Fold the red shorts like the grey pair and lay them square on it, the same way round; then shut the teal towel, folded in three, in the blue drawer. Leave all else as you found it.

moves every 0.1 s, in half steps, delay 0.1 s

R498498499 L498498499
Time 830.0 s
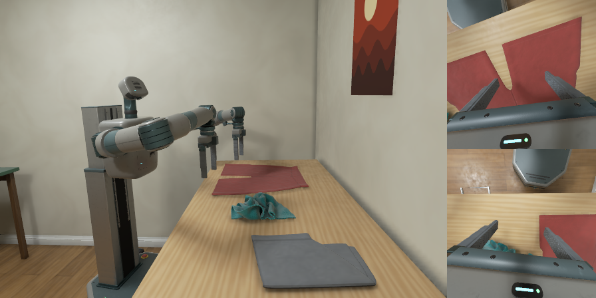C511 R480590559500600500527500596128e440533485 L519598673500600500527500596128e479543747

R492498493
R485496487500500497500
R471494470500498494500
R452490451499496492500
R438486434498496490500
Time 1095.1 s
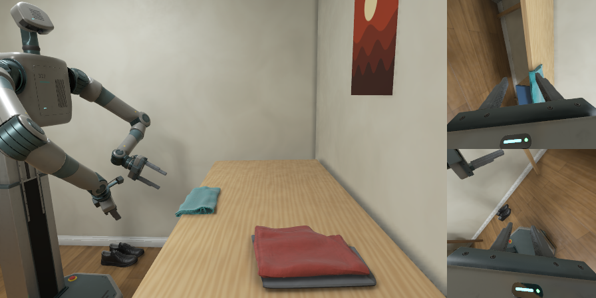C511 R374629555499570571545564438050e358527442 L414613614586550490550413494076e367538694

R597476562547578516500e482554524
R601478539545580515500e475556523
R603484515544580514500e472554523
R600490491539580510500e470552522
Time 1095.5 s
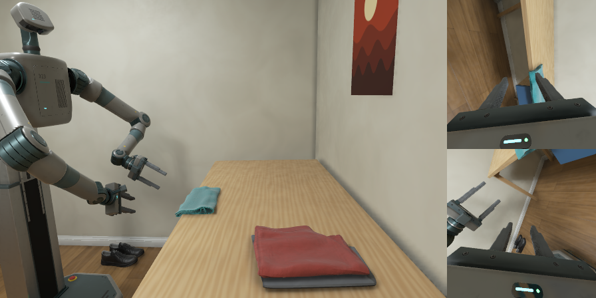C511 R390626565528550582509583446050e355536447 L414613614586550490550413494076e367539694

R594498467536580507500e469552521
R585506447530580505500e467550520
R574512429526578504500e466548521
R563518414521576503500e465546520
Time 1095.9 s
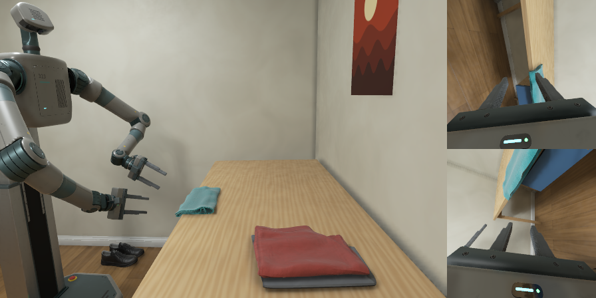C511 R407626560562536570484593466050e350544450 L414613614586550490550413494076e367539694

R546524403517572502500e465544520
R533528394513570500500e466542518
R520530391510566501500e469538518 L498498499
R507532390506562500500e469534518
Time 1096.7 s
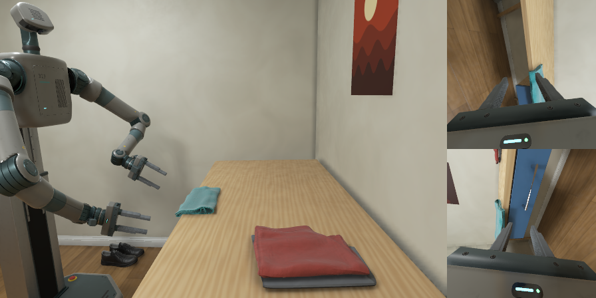C511 R415635526594531513469595497050e339557455 L414613614586550490550413494076e367538694

R476516432497534500500e482518511
R476514445497528500500e485516511
R480510456497522500500e491512508
R486506470498516499500
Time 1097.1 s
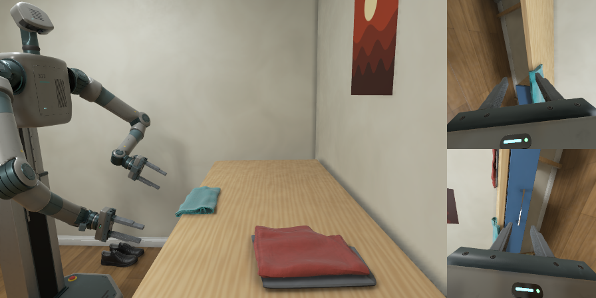C511 R411638514595531494469595502050e336560457 L414613614586550490550413494076e367538694

R492504482
R495500493500504500500
hold
hold
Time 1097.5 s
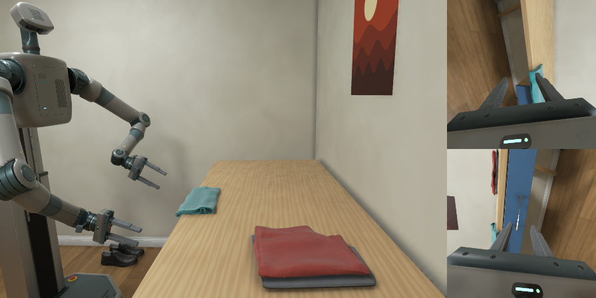C511 R410639511594531489469595504050e335561458 L414613614586550490550413494076e367538694

hold
R508500497498500499490
R516502493500500497500
R534506487500500494500
R550510485500500494500
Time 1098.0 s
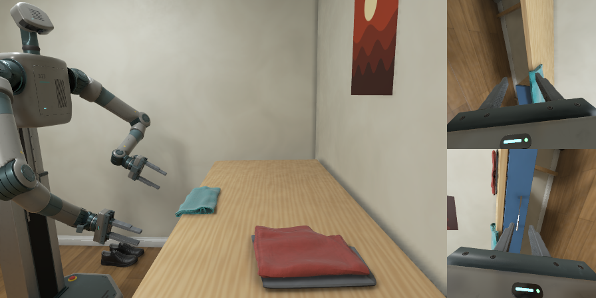C511 R411640511595531489470595503040e335561458 L414613614586550490550413494076e367538694

R561512481499500492500
R565514482499500492500e526502531
R565514479498500490500e527502533
R565512482499500492500e528502535
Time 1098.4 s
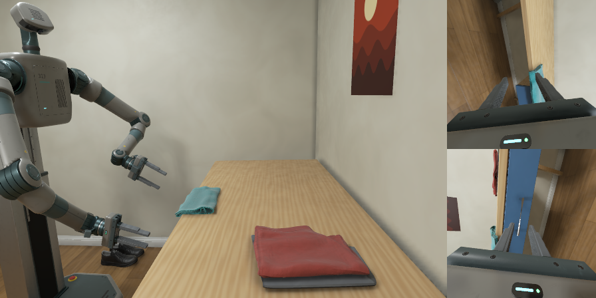C511 R420642508596526489474597503040e338561461 L414613614586550490550413494076e367538694

R567510484500500494500
R568510485500500497500
R569508488500500497500
R563508491
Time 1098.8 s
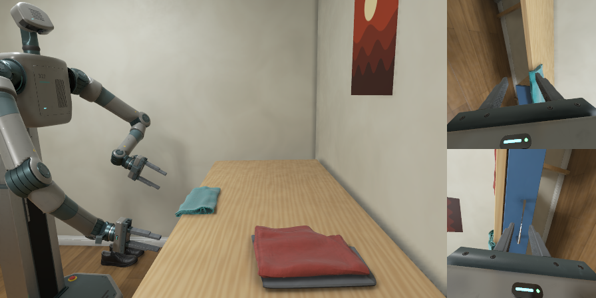C511 R432644505597522489478598503040e342562467 L414613614586550490550413494076e367538694

R552506495
R537502497
R520500498
hold
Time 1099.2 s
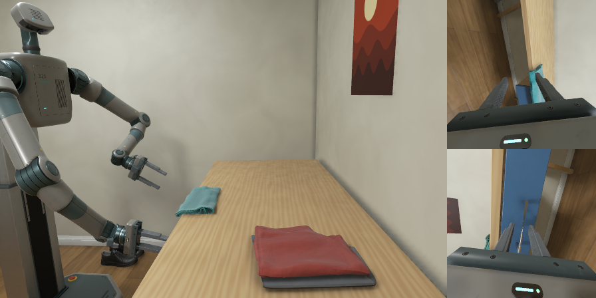C511 R442646504597521489479598503040e346562473 L414613614586550490550413494076e367538694

hold
hold
R497498500498500499460
hold
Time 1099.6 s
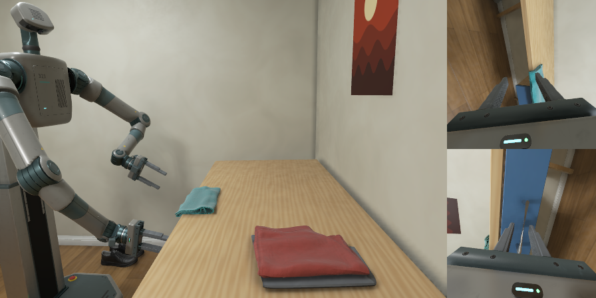C511 R443646504597521489479598503040e346562473 L414613614586550490550413494076e367538694

hold
hold
hold
hold
hold
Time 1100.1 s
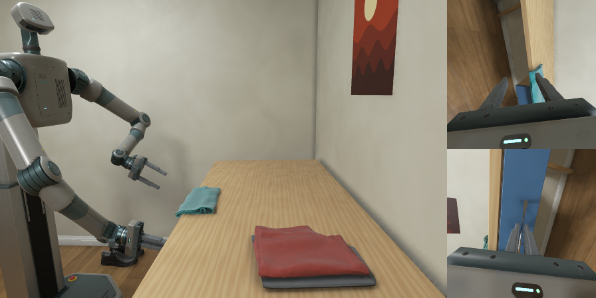C511 R443646504597521489479598502012e346563474 L414613614586550490550414494076e367538694

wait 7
R494492500
R489492501
R480492502
R470492504500500497500
R459492505500500494500
R448494508498500493500
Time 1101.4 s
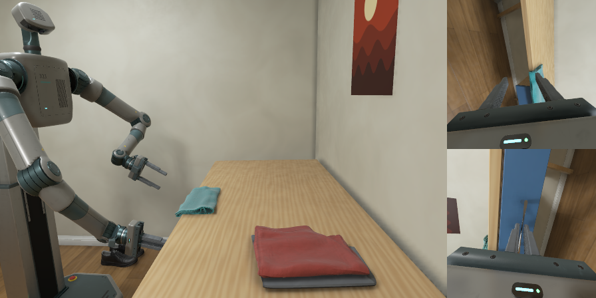C511 R443646504597521489479598502012e346563473 L414613614586550490550414494076e367538694

R441494507499500492500
R438496508
R435496508
R435498508498500496500
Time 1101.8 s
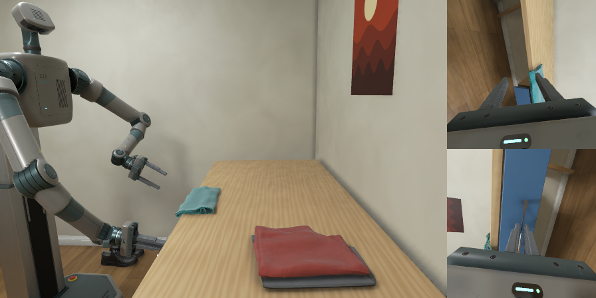C511 R437646505598518488482598502012e342564472 L414613614586550490550414494076e367538694

R434500509
R434500509498500496500
R433502508
R433502508
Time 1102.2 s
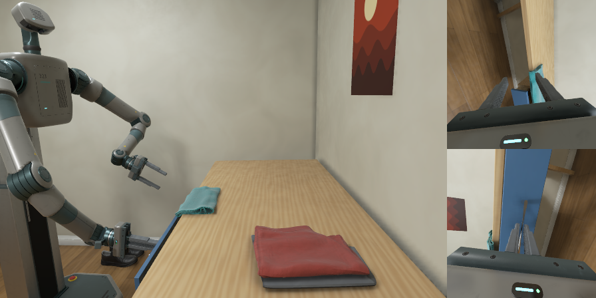C511 R429646506598516488484599502012e338566471 L414613614586550490550414494076e367538694

R433504508
R433504508
R431506510
R431506510
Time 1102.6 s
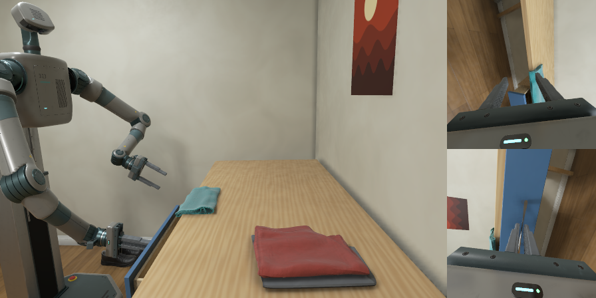C511 R421646507598515488485599502012e334567469 L414613614586550490550414494076e367538694

R431508510
R431508510
R428510510
R428510510500500503500
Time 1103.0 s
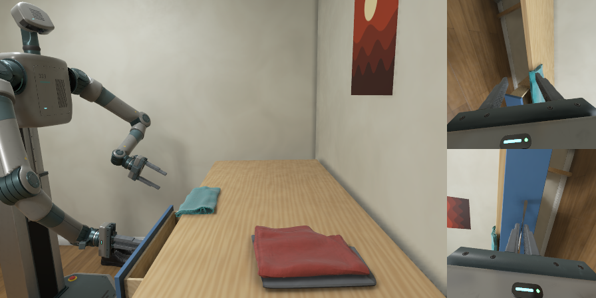C511 R414646507598515488485599502012e330568467 L414613614586550490550413494076e367538694

R430512511
R431512510
R436512511
R440514509
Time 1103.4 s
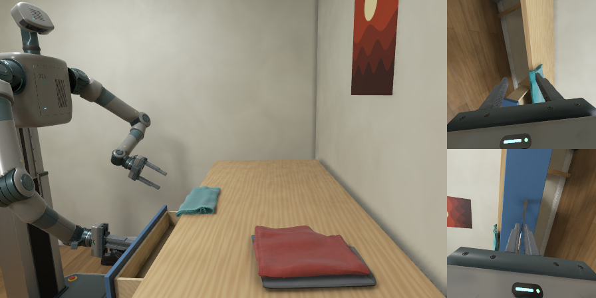C511 R406646508598514488486599501012e326569466 L414613614586550490550413494076e367538694

R445514508
R451514508
R457514508
R462514507
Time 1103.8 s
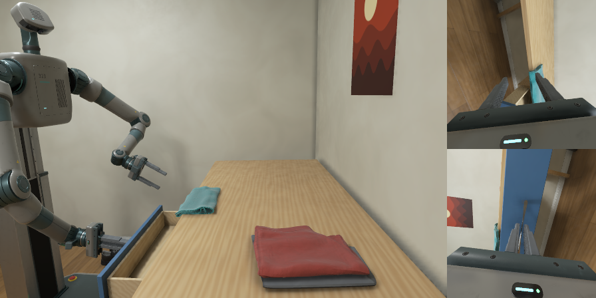C511 R401646509598514488486599501012e323570466 L414613614586550490550413494076e367538694

R465514507
hold
hold
hold
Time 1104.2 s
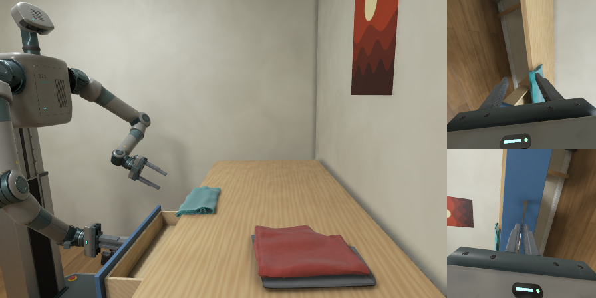C511 R399646509598514488486599501012e323570466 L414613614586550490550413494076e367538694

hold
R471514507502500507500
R468514507501498508500
R462514507
R459512507501498508500
R459512507
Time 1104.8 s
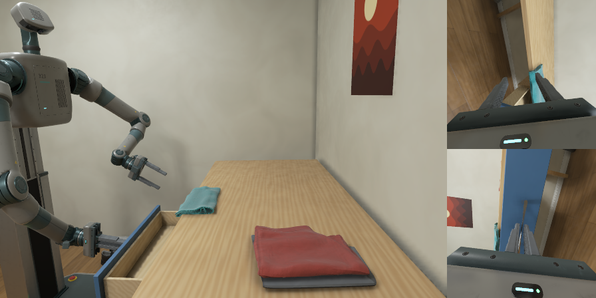C511 R398646509598515488485599502012e322570465 L414613614586550490550413494076e367538694

R459512507
R459512507
R459512507
R459512507
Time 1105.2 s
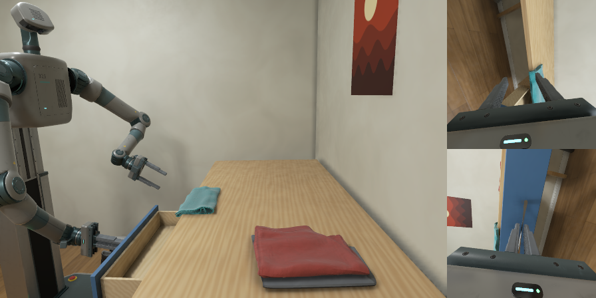C511 R396646509598516488484599502012e321570464 L414613614586550490550413494076e367538694

R459510507
R459510507
R459510507
R459510507
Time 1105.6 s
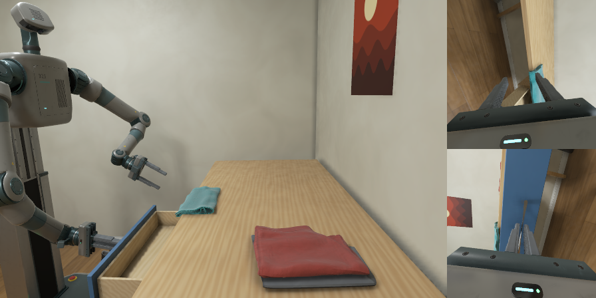C511 R393646510598516488484599502012e320571464 L414613614586550490550414494076e367538694

R459510507
R459510507
R459510507
R459510507
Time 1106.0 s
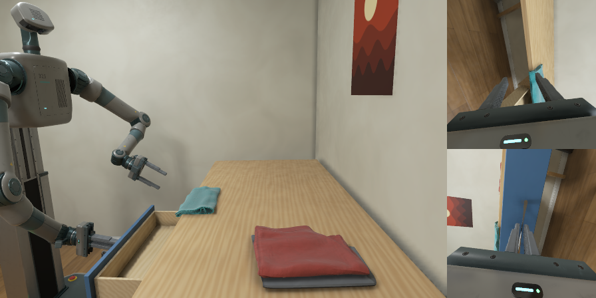C511 R391646510598516488484599502012e318571464 L414613614586550490550413494076e367538694

R459510507
R459510507
R459508507
R459508507
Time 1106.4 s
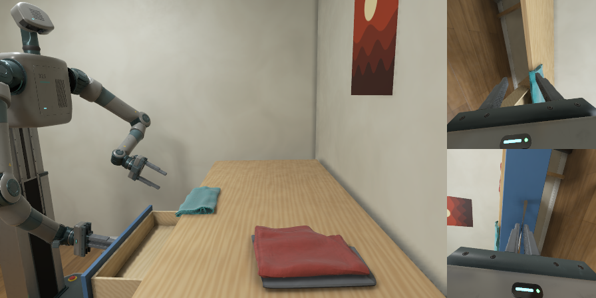C511 R388646510598516488484599502012e317571463 L414613614586550490550413494076e367538694

R459508507
R459508507
R459508507
R459508507
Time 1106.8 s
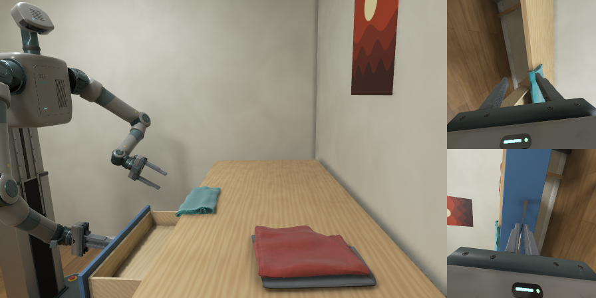C511 R386646511598516488484599502012e315572463 L414613614586550490550414494076e367538694

R459508507
R459508507
R459508507
R461506506
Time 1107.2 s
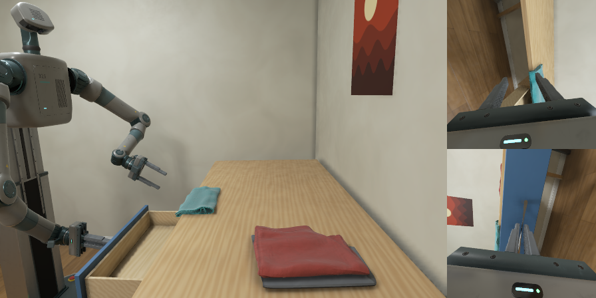C511 R383646511598516488484599502012e314572463 L414613614586550490550414494076e367538694

R461506506
R461506506
R461506506
R459506507
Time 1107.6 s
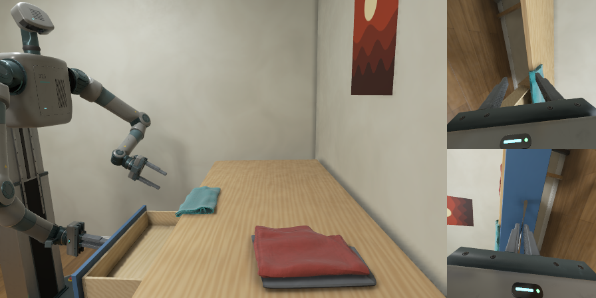C511 R381646511598516488484599502012e313572463 L414613614586550490550414494076e367538694

R459506507
R459506507
R461506506
R461506506
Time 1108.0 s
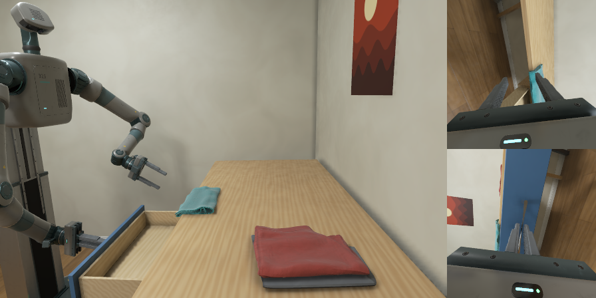C511 R378646511598516488484599502012e311572463 L414613614586550490550414494076e367538694

R461506506
R461504506
R461504506
R461504506
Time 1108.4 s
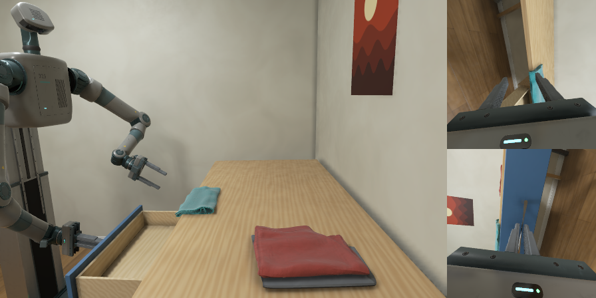C511 R376646512598517488484599502012e310573463 L414613614586550490550414494076e367538694

R461504506
R459504507
R459504507
R461504506
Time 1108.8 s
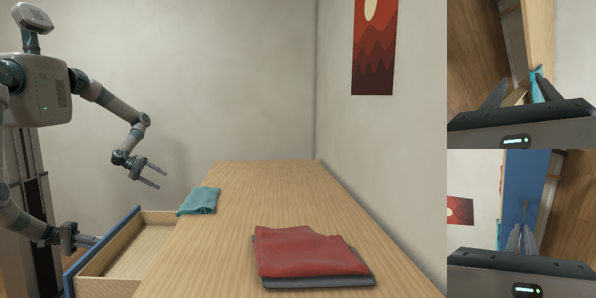C511 R373646512598517488483599502012e308573463 L414613614586550490550414494076e367538694

R464504506
R466504505
hold
hold
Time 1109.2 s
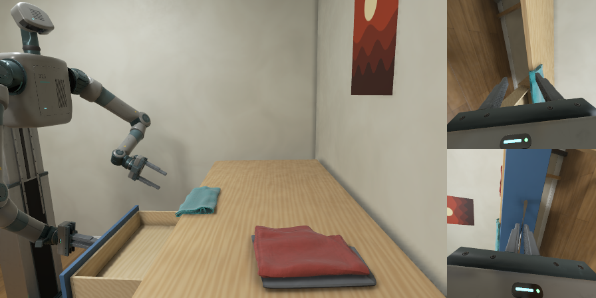C511 R371646512598517488483599502012e307573463 L414613614586550490550414494076e367538694

hold
R497498500500500500500
hold
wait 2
R500498500
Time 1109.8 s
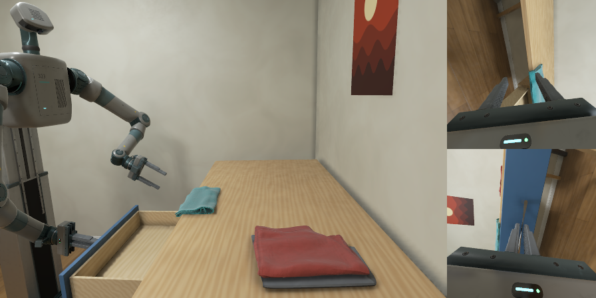C511 R371646512598517488483599502012e307573463 L414613614586550490550413494076e367538694

hold
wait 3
R500498500500500500532
hold
hold
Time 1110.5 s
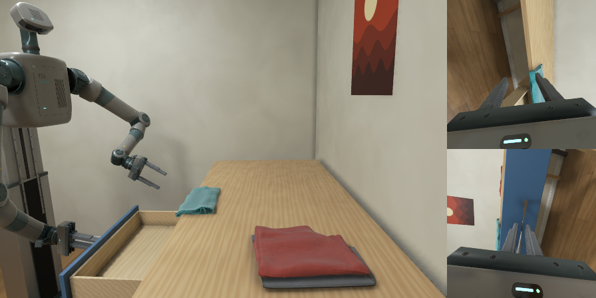C511 R371646512598516488484599502036e307573463 L414613614586550490550413494076e367538694

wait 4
R497500500
R496502499500498503500
hold
hold
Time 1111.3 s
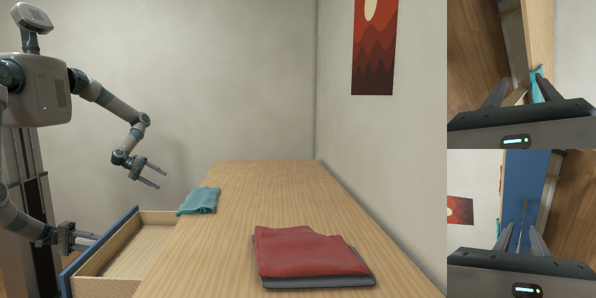C511 R371647512598518488483598502044e307573463 L414613614586550490550413494076e367538694

hold
R479498503
R462498504
R452496507502500501500
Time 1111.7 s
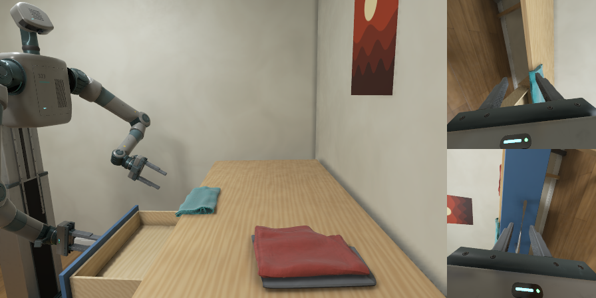C511 R370647513598518489482598502044e307573462 L414613614586550490550413494076e367538694

R456494505
R464494506
R470494504
R480496502
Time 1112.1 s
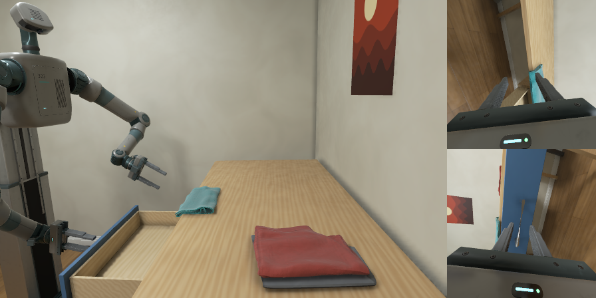C511 R362646514598519489481598502044e303573462 L414613614586550490550413494076e367538694

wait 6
R500498500
hold
hold
R500494500499500502530 L501498498500500500497
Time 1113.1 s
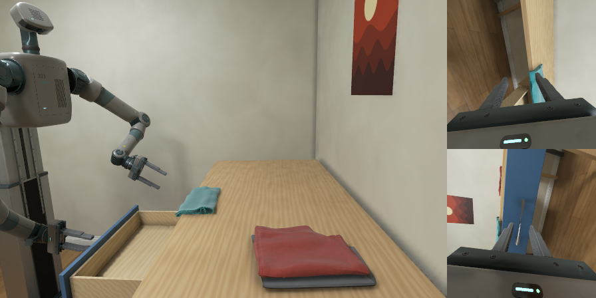C511 R361646514598519489481598502044e301573461 L414613614586550490550413494076e367538694

R499488502500500503500 L503498497
R499476502 L505500494500500497500
R500464503502502504500e512486476 L508502491500502494500
R503450505500502506500 L510502488498502493500
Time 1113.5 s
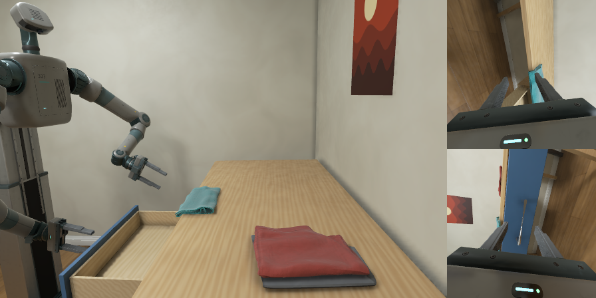C511 R361643514597520489480598502074e302573460 L415613613586550490549413494073e367539694

R506438508501500508500 L514502483499500492500
R510426513501500511500 L517502480499500492500
R514414517501500511500 L516502475499500492500
R523410522501500511500e526474467 L518504473498500490500
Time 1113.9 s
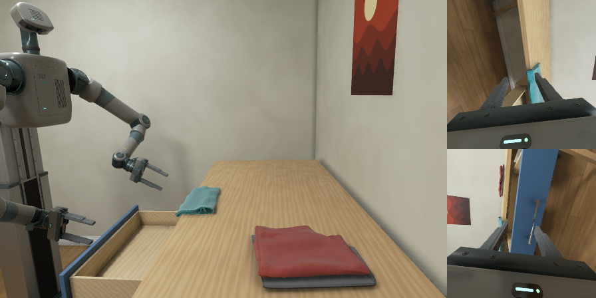C511 R362633516596526488474597503074e304569454 L417614611588545489545411495073e368541691

R530414526501500511500e534478476 L518504473499500489500
R538428530502500510500e539484489 L518504473499500489500
R544444532502500507500 L519502474499500489500
R556458533 L521502476498500490500
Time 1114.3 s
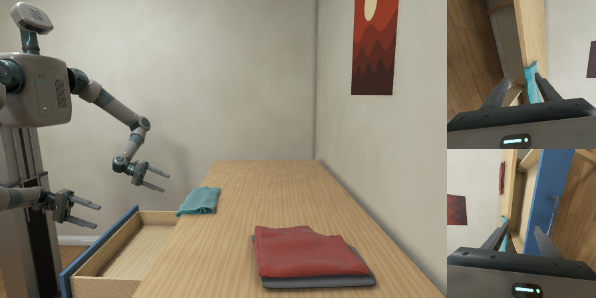C511 R368619520593533488467594504074e309565450 L421615606591540489539408495073e369544686

R568466534 L521504476498500490500
R581474535 L521504476498500490500
R588478536e560500528 L521506476499500489500
R592484534500500497500e565500532 L520504477499500489500
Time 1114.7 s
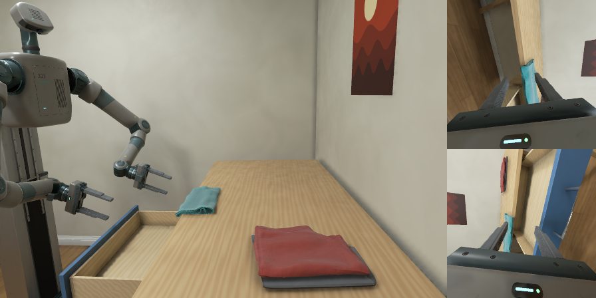C511 R380614526593534488466594504074e315565452 L425616602593534488534406496073e370547681

R592488537 L521504476501500490500
R589496537500500494500 L520504477499500492500e510512467
R585500539499500492500 L519506474498500490500
R585506539499498489500 L518506476498500490500
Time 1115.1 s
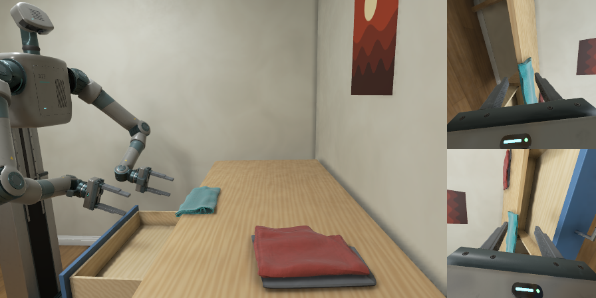C511 R396612532594532488468595504074e325566458 L429617598595528488528404497073e371550676

R582510539499498489500 L518508476498500490500
R584512538499500489500e547506553 L520506477499500492500
R584514535499500489500e548504554 L522506477499500492500
R584516528498500490500 L524506478499500492500
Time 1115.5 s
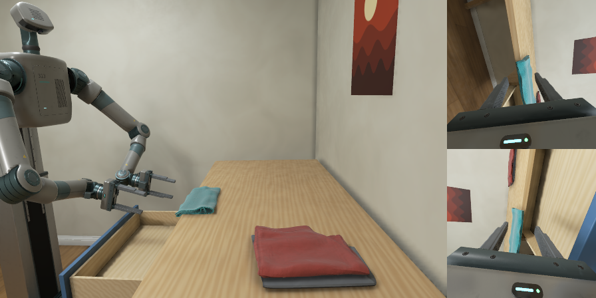C511 R411614539596525488475597503074e333567467 L432619594597523488523403498073e371553671

R582518521499500492500 L524506481
R578520514498500493500 L523506483500500494500
R569522509500500494500 L520504486
R559518505 L516502487500500497500
